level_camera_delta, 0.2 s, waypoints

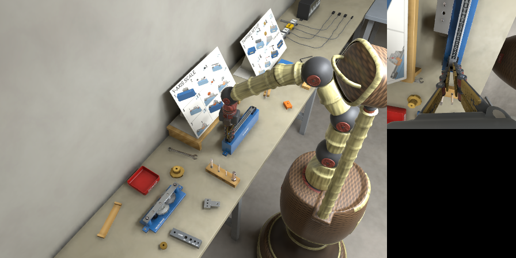R 89 1349 1136, -1 100 1, 94 1 -34, 7. Base. Camera 1472, -5 75 66, 100 7 0

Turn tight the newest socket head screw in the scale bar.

R497500502500563501493 B500500500
